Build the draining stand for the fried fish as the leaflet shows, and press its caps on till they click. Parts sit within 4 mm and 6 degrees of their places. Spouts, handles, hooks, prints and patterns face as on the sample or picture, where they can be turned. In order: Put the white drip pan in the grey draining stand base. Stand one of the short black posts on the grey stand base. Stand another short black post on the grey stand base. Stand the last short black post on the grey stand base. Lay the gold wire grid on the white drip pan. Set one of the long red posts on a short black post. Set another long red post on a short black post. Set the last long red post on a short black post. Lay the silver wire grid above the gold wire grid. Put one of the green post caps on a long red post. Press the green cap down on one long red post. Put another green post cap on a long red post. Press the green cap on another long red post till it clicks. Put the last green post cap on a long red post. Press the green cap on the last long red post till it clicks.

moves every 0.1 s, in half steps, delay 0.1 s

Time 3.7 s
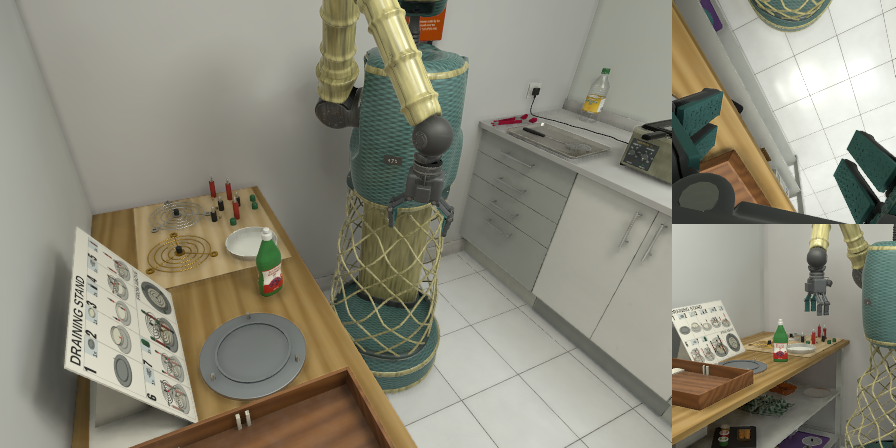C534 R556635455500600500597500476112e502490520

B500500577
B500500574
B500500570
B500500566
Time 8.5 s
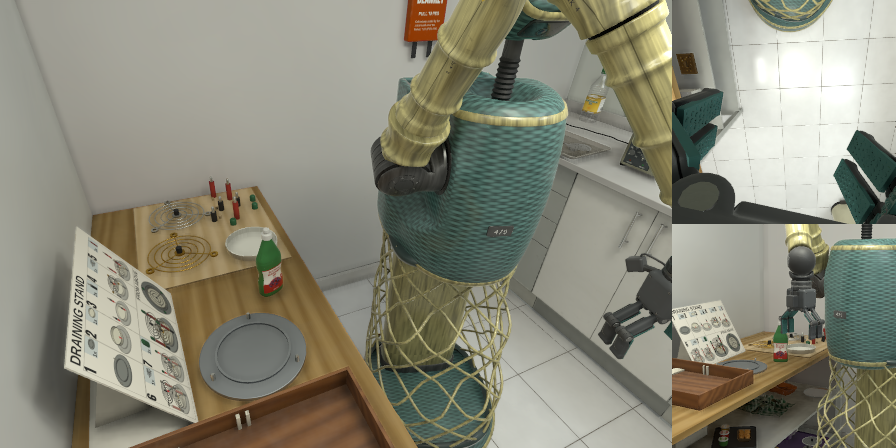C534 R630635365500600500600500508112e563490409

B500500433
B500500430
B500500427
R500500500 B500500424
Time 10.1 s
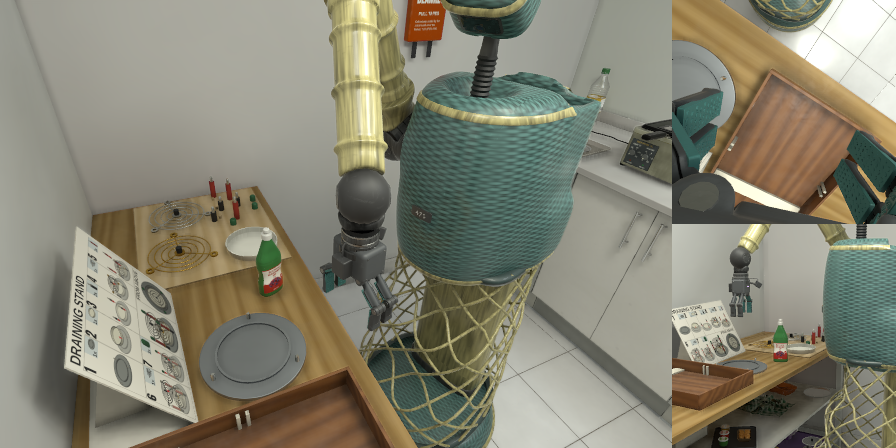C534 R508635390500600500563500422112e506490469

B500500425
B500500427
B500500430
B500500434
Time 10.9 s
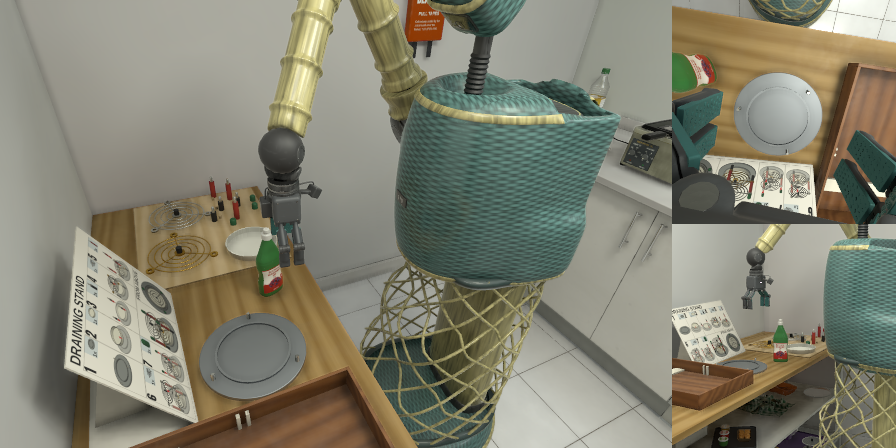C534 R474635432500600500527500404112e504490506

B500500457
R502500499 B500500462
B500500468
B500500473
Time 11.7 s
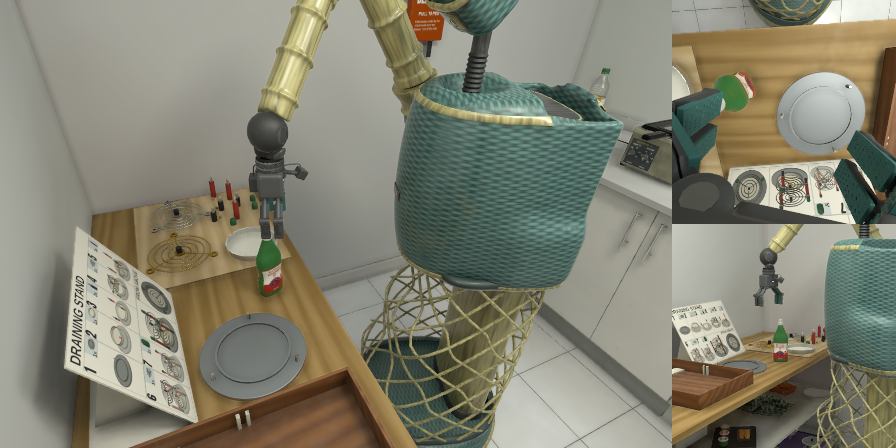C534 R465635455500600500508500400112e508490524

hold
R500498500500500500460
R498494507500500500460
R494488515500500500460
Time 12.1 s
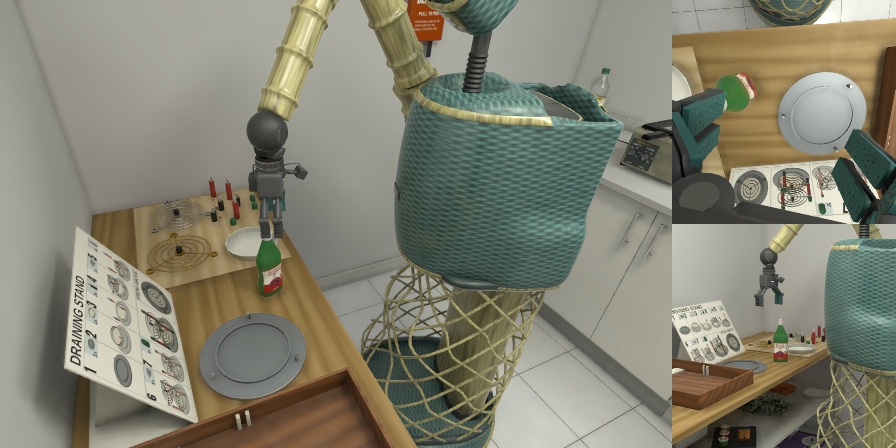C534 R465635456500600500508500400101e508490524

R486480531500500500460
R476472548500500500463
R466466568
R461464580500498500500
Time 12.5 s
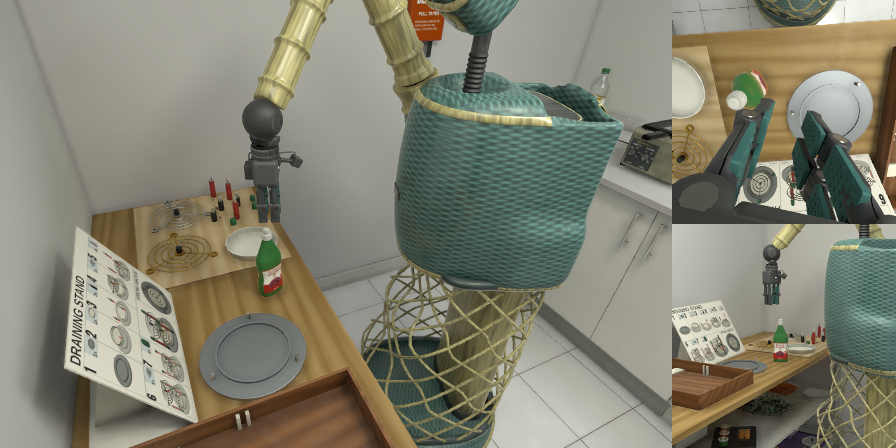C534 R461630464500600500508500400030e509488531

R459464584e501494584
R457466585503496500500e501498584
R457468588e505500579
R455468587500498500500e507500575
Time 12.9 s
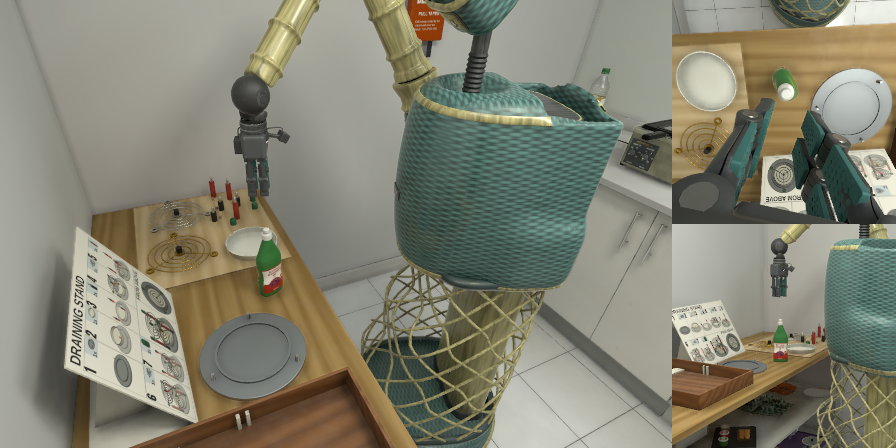C534 R451622482500600500511500401030e510487550

R460470576500498500500e507502565
R464476565e506504554
R470490553503498500500
R474506542
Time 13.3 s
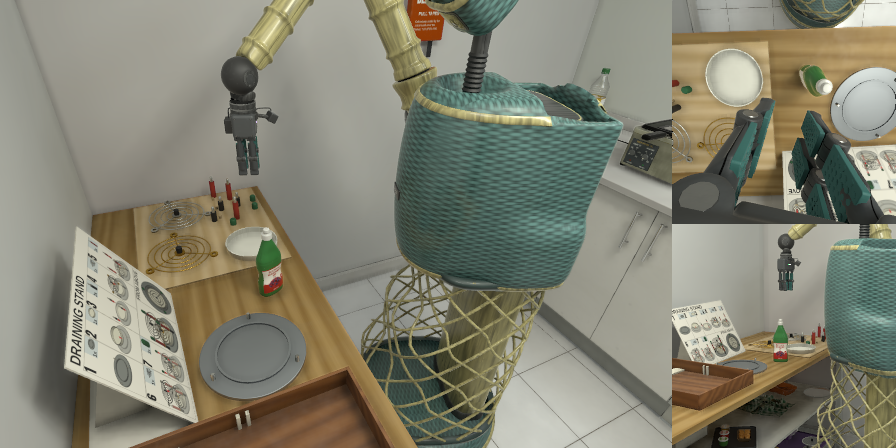C534 R443617499500600499512499401030e511488565

R478532534501498502500
R481556527501498502500
R484580522
R489596518500496500500e443532485
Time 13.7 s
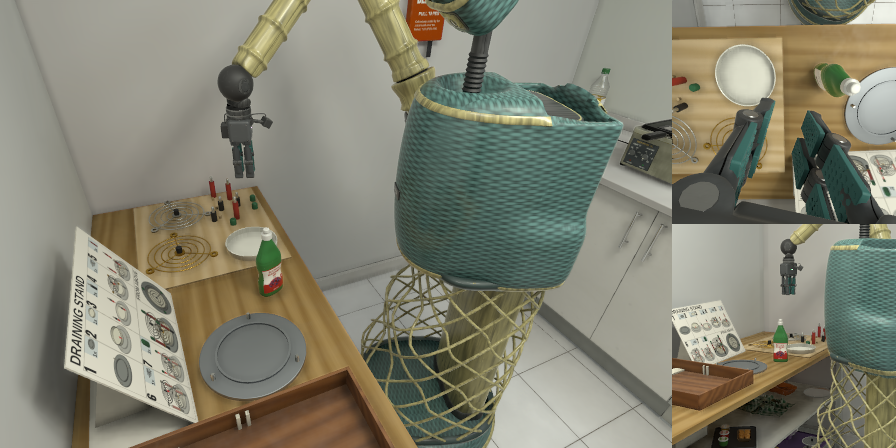C534 R438626506500600500513500401030e507491568

R491600514e439538483
R492600513500496500500e439538473
R496602511501496502500e439540466
R496602508
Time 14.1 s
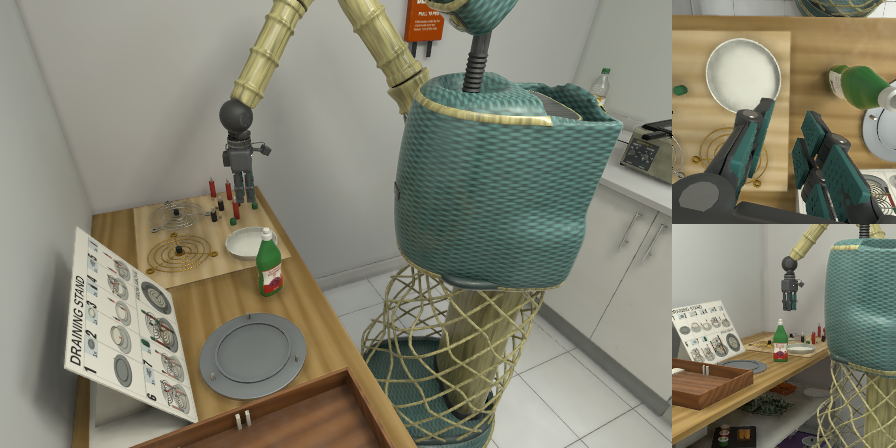C534 R436648509501600500516500401030e494499564

R496602508500498500500
R496600508500498500500
R498592507500498503500
R498580504500498503500e456544465
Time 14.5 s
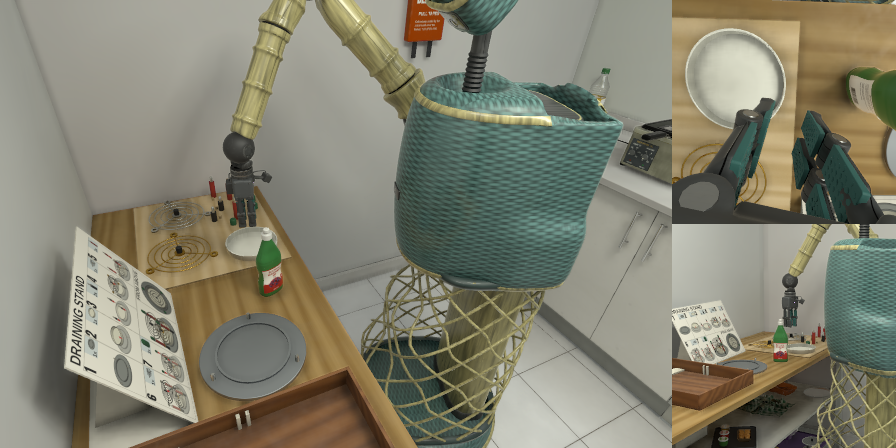C534 R435671511501600500518500402030e480509556

R500562503
R499548506
R500532503
R500520500
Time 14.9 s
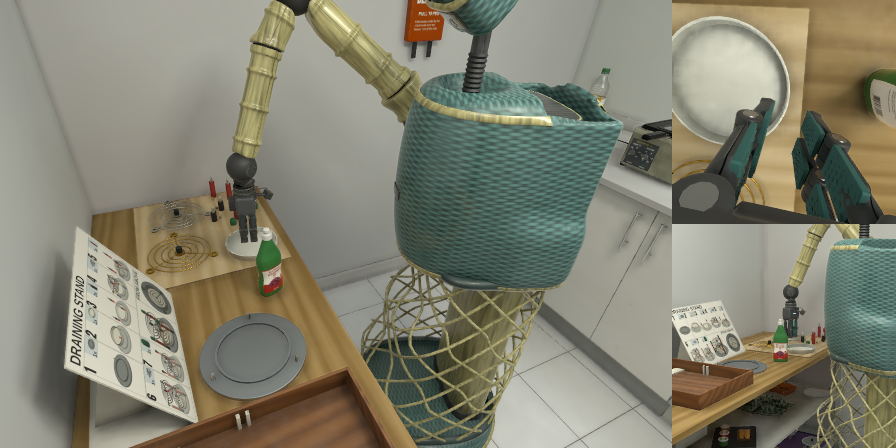C534 R435684512500600500518500402030e472518549

hold
hold
hold
hold
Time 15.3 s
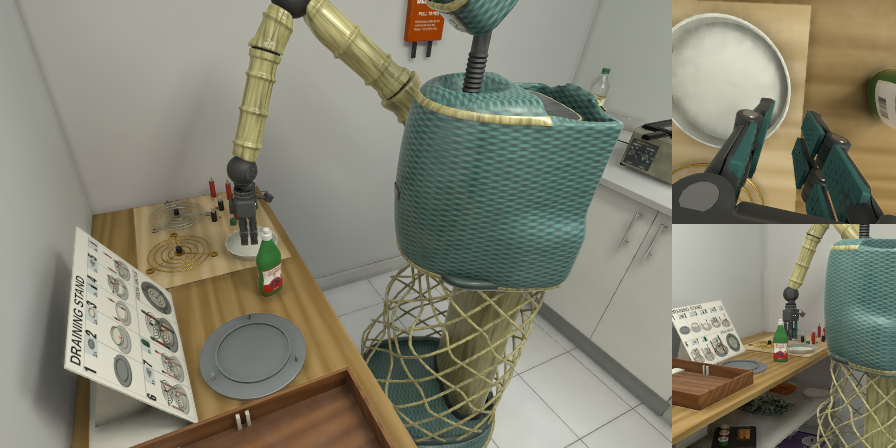C534 R435685512500600500518500402030e470519548

R499508498
R502518499
R502532499
R500542497
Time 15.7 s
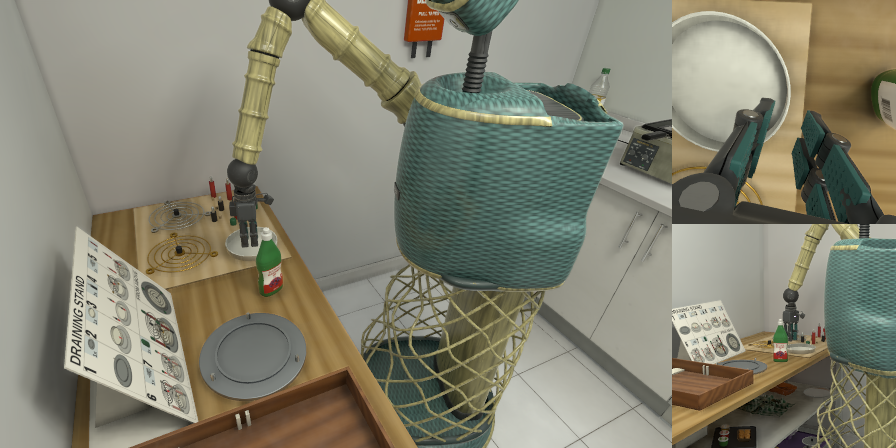C534 R435688512500600500518500402030e469520546

R500552497
R502554499
R502546499
R502536499
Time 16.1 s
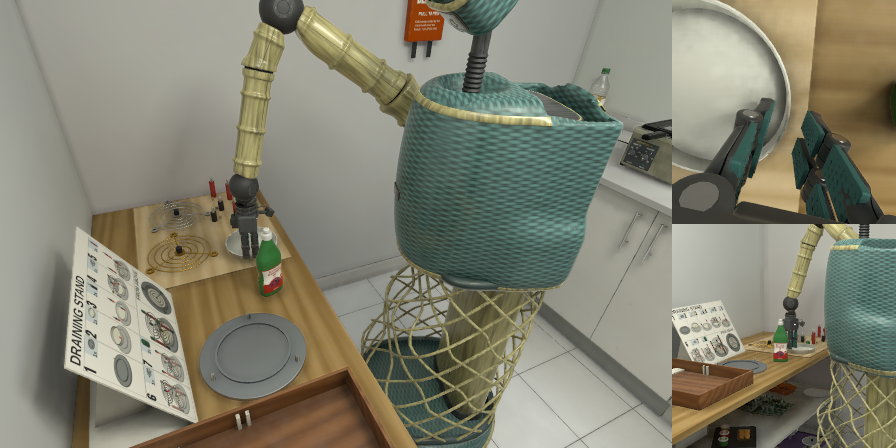C534 R435699512500600500518500402030e464528540

R500524500
R500514500
hold
hold
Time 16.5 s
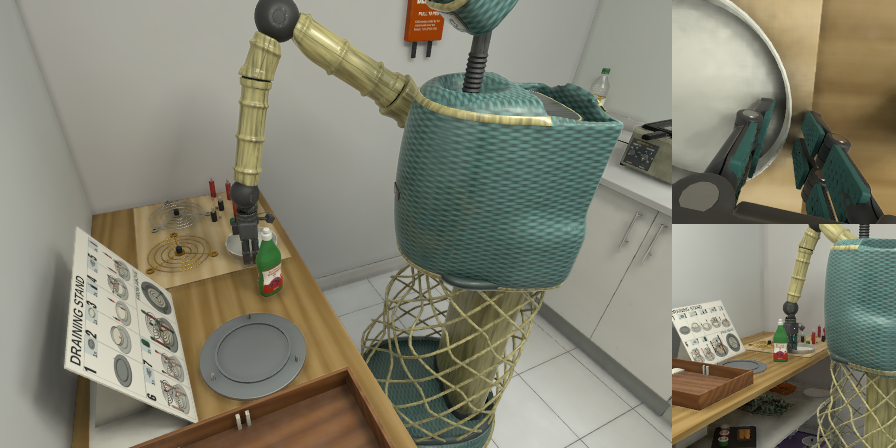C534 R435704512500600500518500402030e461533537

hold
R500500500500500500470
hold
hold
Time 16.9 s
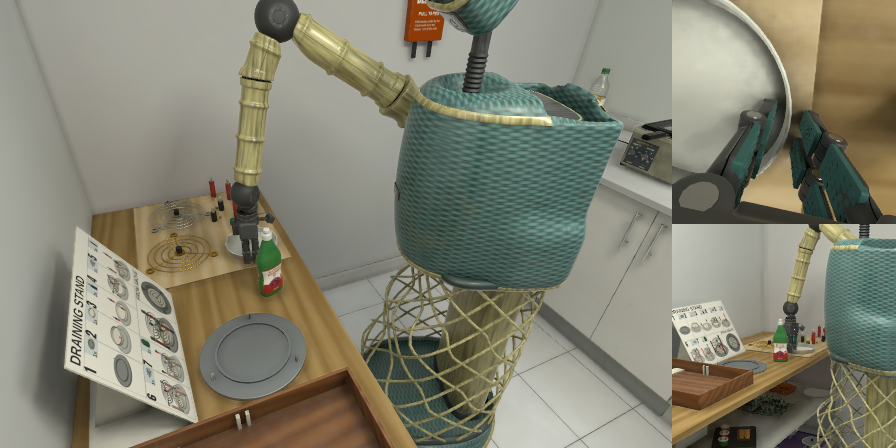C534 R435704512500600500518500402017e461533536

hold
hold
hold
hold
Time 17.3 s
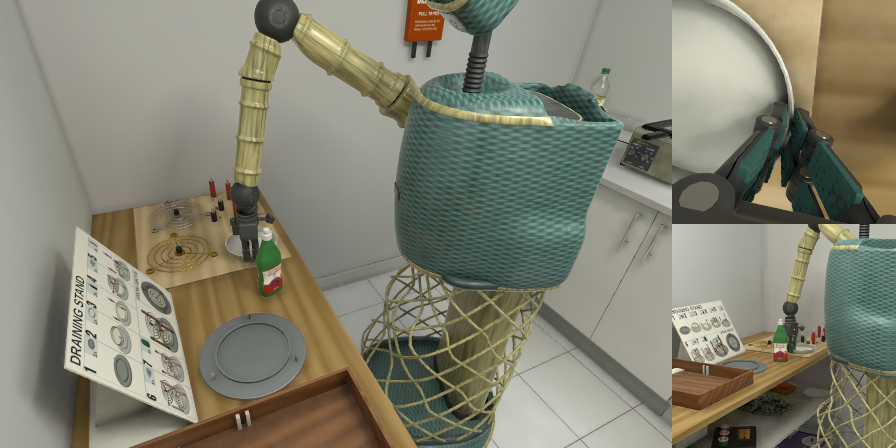C534 R435704512500600501518501402007e462533535

hold
R502490499
R502476499
R500454500e519468541
R499432498
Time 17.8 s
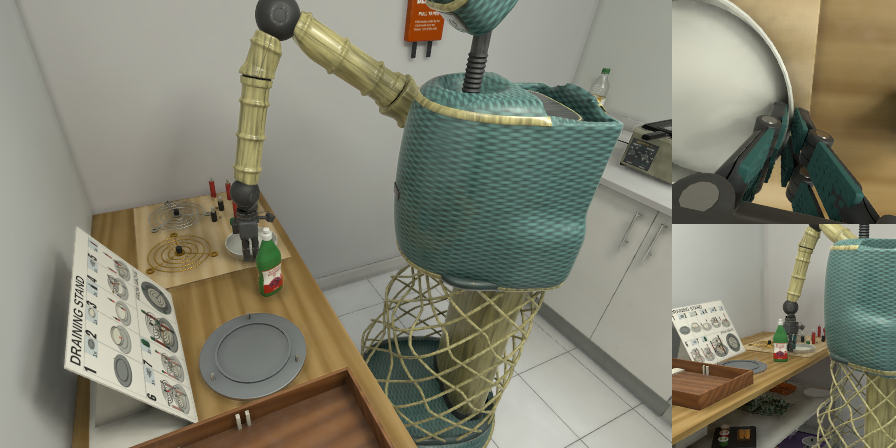C534 R435702512500600500518500402007e462531537

R498408494502498499500
R497394490503496500500
R495392481503494500500
R493392475503494500500e549446538
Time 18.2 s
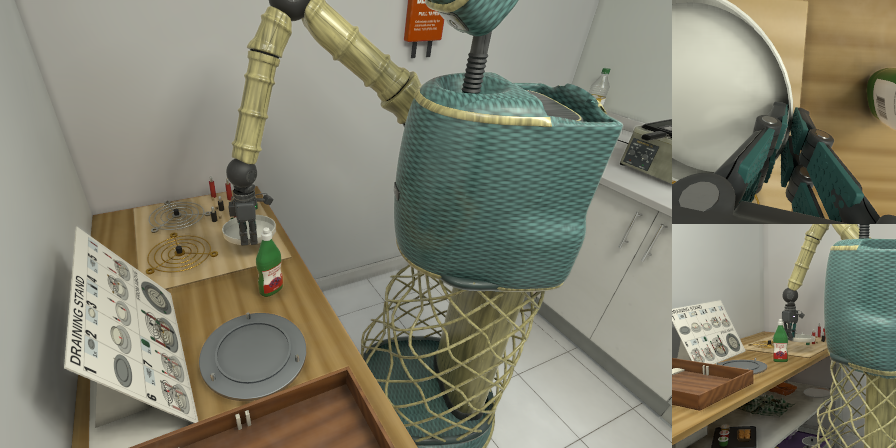C534 R434684511500600499520499402007e471519548

R490398467502492499500e544454535
R487400457500490500500e541460524
R488406444501490502500e533470507
R488412434503490500500
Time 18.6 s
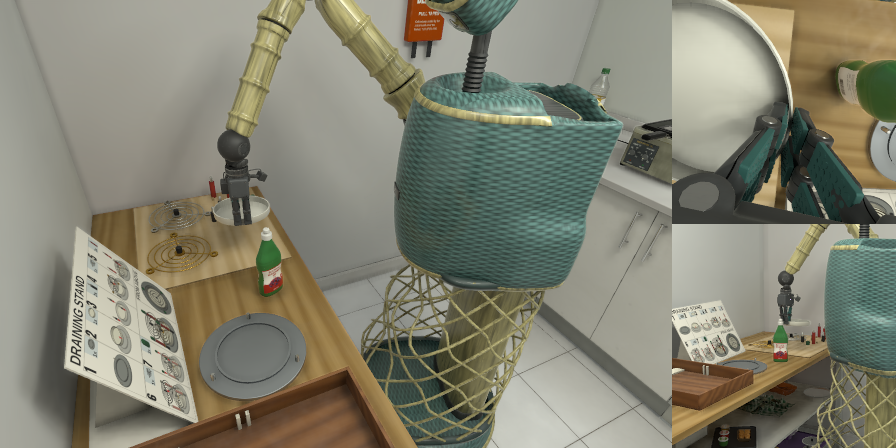C534 R433662504500600499525499403007e481508556

R486422425502490499500
R484428417500490500500
R486436412501490502500
R491442409501490502500e503496458
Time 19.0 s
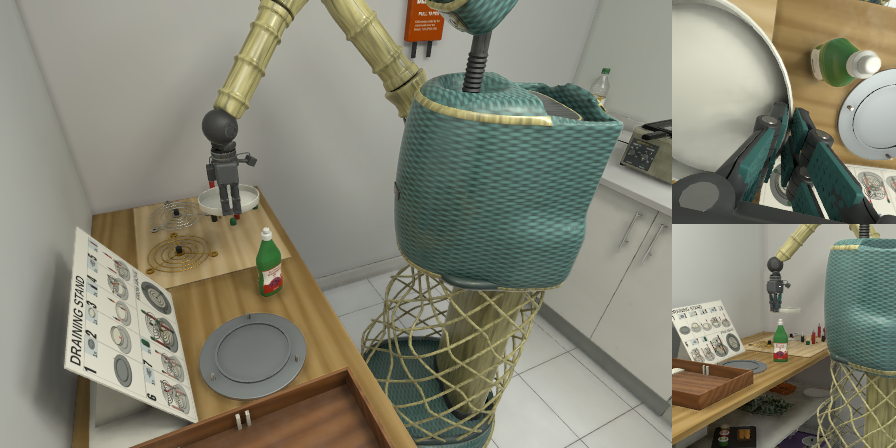C534 R429644488501600499532499405007e485504554

R496446405501490502500e500500457
R499450403500490500500
R507452404500490500500
R517450404501490502500
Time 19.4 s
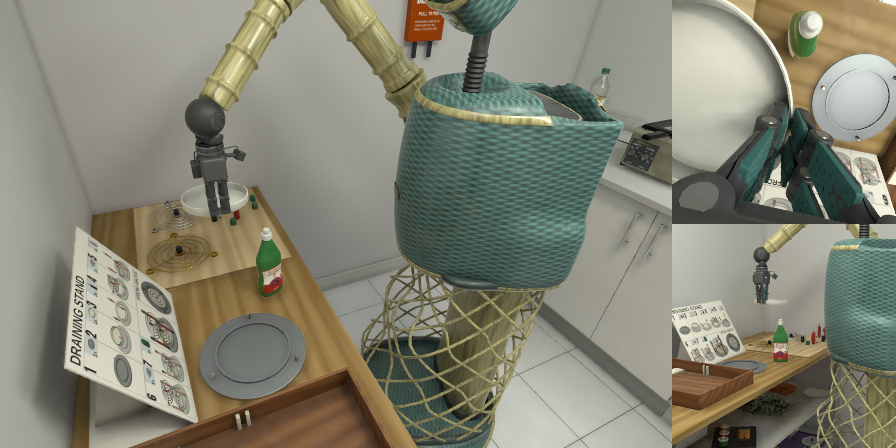C534 R428632467501600500540500408007e486504544

R528448411501490502500
R535450421501490502500e517490459
R536462438501492502500e516492468
R534480446500494500500
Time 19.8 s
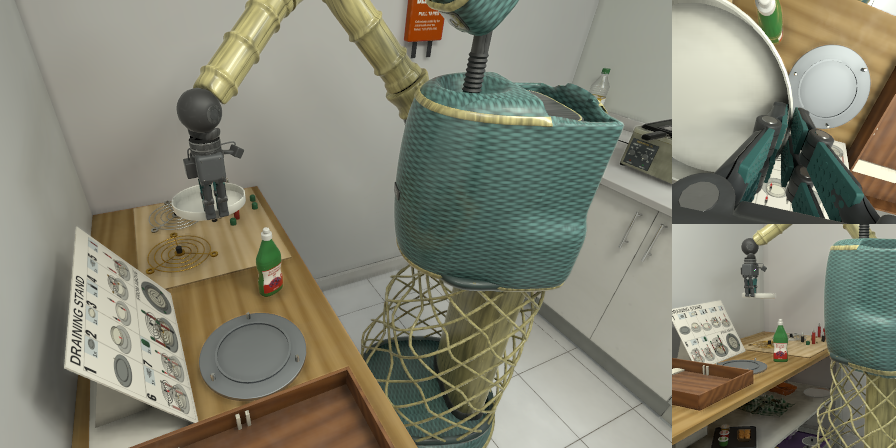C534 R434622448500600500546500411007e489502534

R535508453500494500500
R531538459501494502500
R526566465501492502500
R521588471501490502500
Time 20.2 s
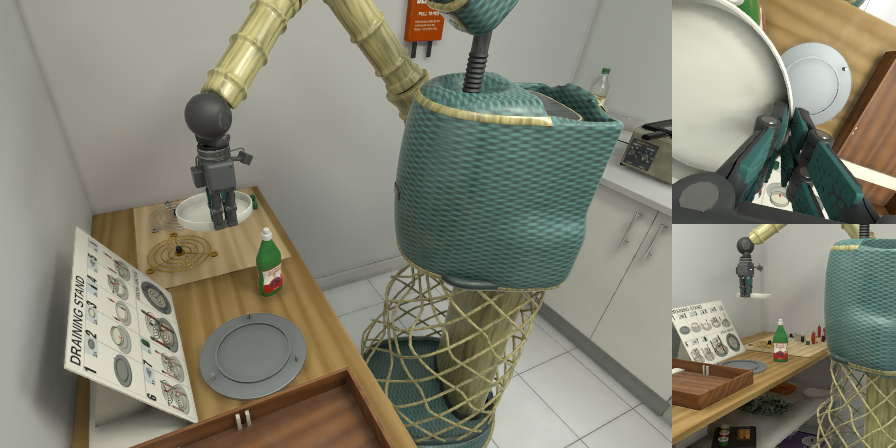C534 R441624437500600499551499414007e490502526

R515598476501492502500e471540449
R513602480501492502500
R511604484501492502500
R508602487501494502500
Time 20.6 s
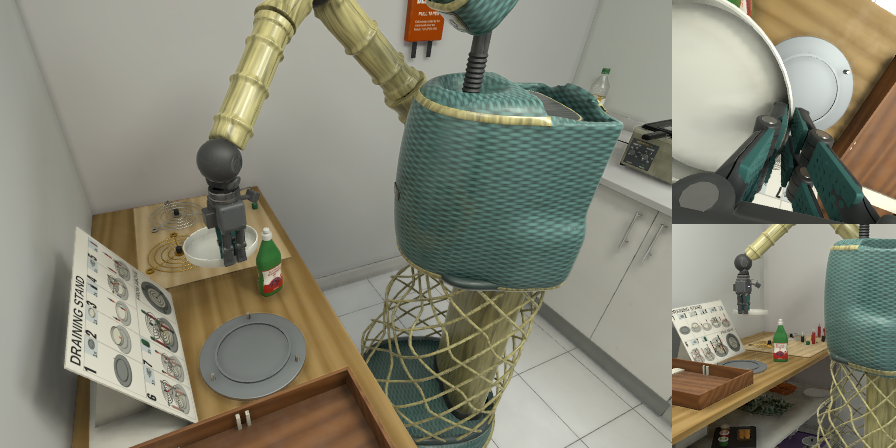C534 R445645431501600499557499418007e483511515

R504594489
R503584490502498503500e481546452
R502568493e485538461
R504552495e493530465
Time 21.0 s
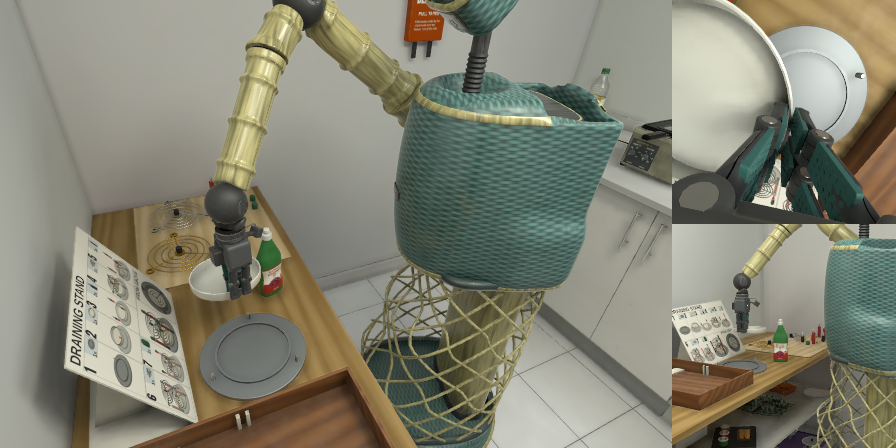C534 R446666428501600499560499420007e477522505

R500532497e498518474
R502518499e501510482
R500504500e503502488
Re504500492
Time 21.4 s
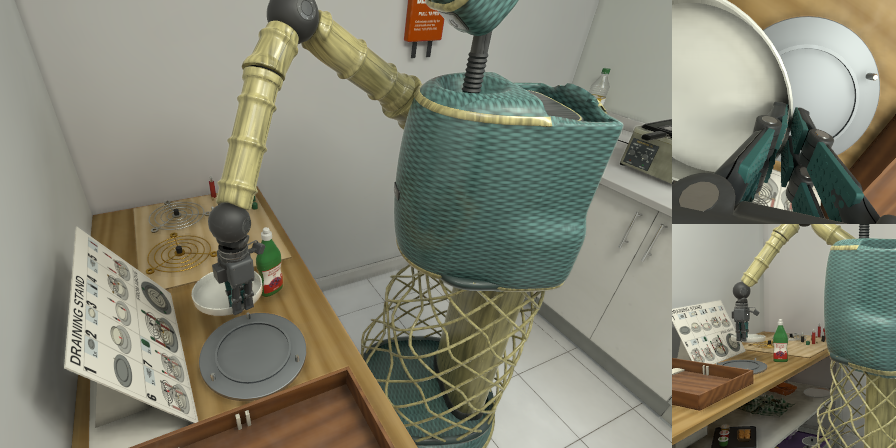C534 R446675427500600499560499420007e475527501

hold
R501498502503500500500
hold
hold
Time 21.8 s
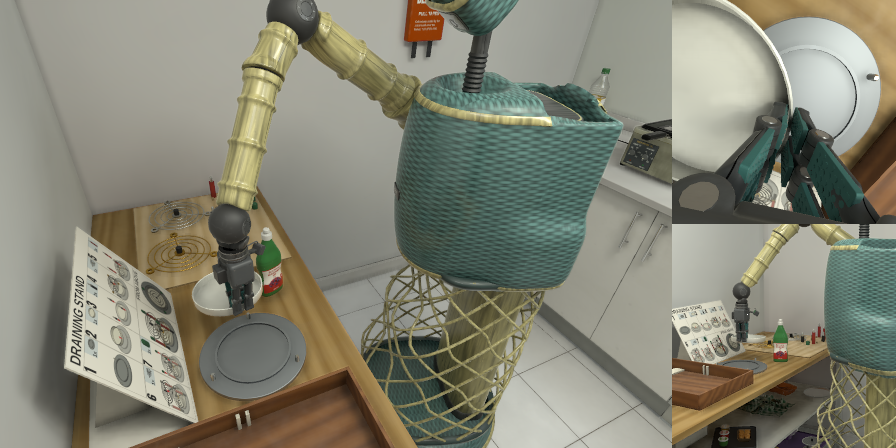C534 R446676427501600500560499420007e475528500

R500496500502500503500
Re492506509
Re475516529
Re468522534
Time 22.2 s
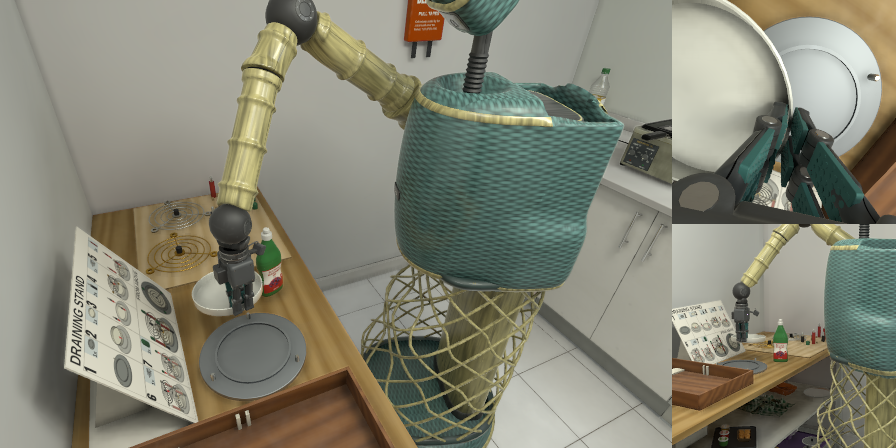C534 R446676427500600500560500420007e474528502

Re468524534
Re468528534
Re469530536
R501498502e468532537
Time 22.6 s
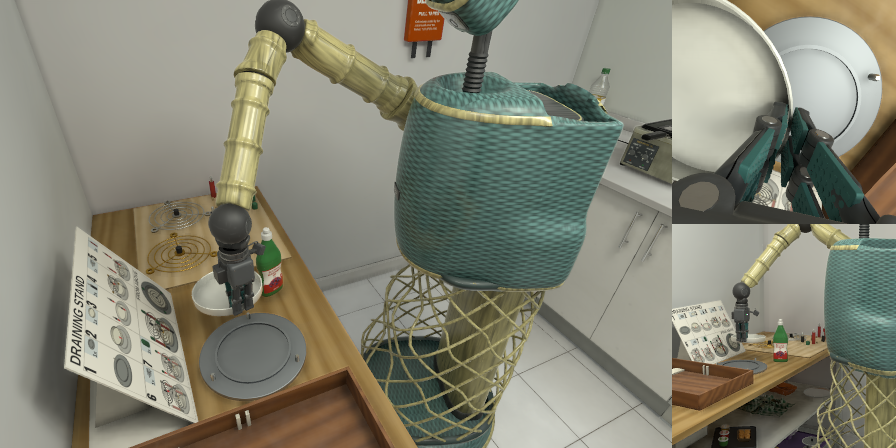C534 R446676427500600500560500420007e466534510

Re468536537
Re468538537
Re469542536
Re469546536
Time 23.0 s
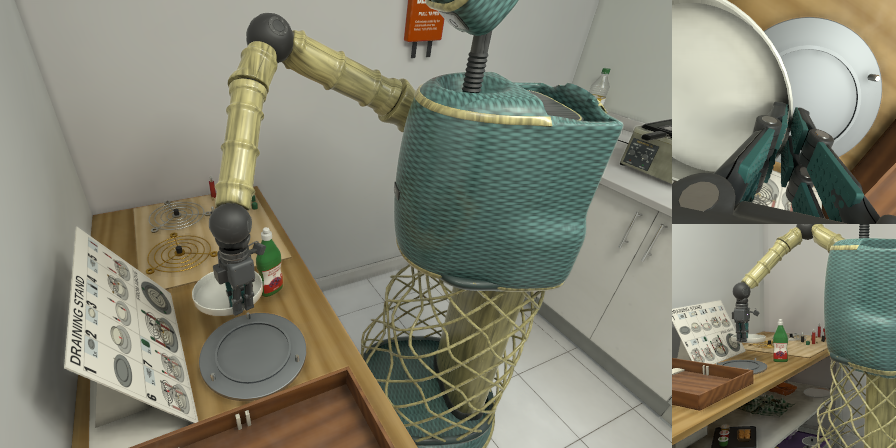C534 R446675427499600500560500420007e459542519

R501500502502500499500e471548535
Re471552535
Re472554536
R502498499e476554531
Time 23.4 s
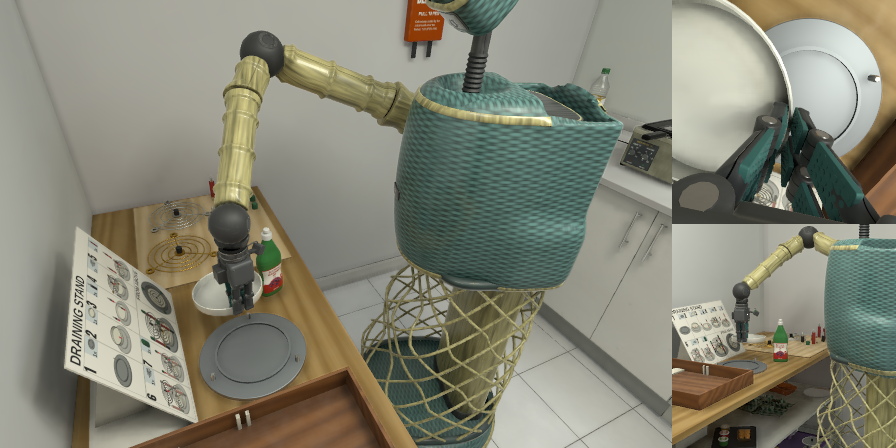C534 R446676427500600500560500420007e452553528

Re476560531
Re477562530
Re481560527
Re482564526
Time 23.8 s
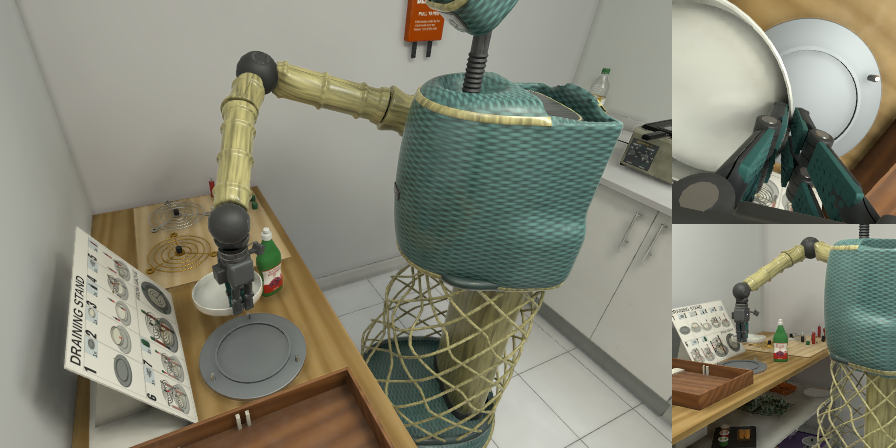C534 R446675427500600500560500420007e446567536

Re484568525
R503500498e488560517
R508502491e494534499
R517504479
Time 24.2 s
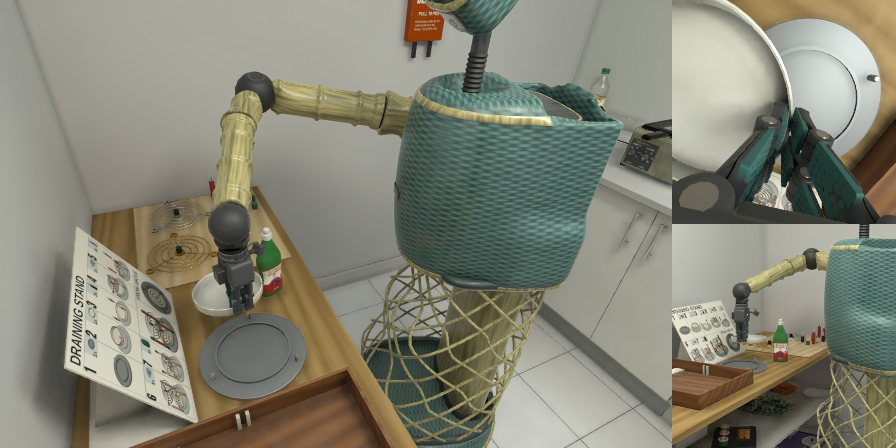C534 R446676427500600500560500420007e443581541

R531506461504500502500
R544510446505500504500e506500435
R555514430505500506500e510504417
R560520424505500506500e514508406
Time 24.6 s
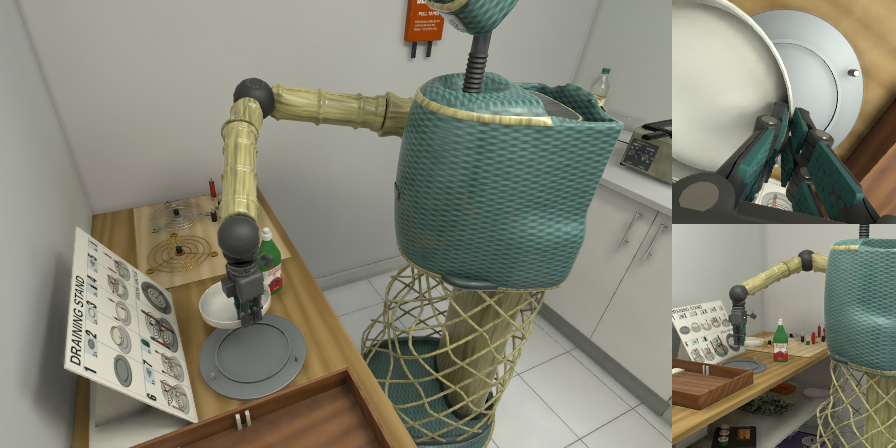C534 R453678418499600501560502420007e443584533

R554530432506500505500e517512409
R543544447505500504500
R526558468504500505500e508544451
R513566485504500505500e504554469
